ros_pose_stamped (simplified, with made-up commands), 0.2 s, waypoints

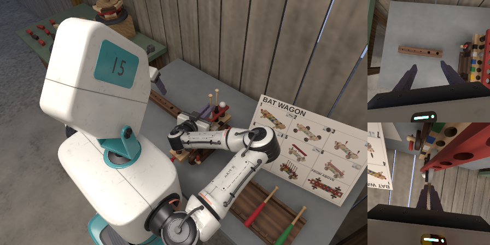R 507 74 230, 94 24 -26, -25 97 0, 9. L 424 333 242, 33 8 -94, 25 -97 0, 80. Base. Camera -34 -402 987, 41 50 -76, 71 -70 -9
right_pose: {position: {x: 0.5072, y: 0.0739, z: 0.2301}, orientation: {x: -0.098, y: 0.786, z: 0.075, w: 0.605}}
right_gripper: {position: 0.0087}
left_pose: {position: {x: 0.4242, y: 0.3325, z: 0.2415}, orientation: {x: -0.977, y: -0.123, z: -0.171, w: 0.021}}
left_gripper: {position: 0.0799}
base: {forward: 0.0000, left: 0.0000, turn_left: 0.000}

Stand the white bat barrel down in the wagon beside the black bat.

right_pose: {position: {x: 0.5072, y: 0.0738, z: 0.2303}, orientation: {x: -0.095, y: 0.791, z: 0.074, w: 0.599}}
right_gripper: {position: 0.0227}
left_pose: {position: {x: 0.4241, y: 0.3324, z: 0.2415}, orientation: {x: -0.977, y: -0.124, z: -0.171, w: 0.021}}
base: {forward: -0.0002, left: 0.0000, turn_left: 0.000}
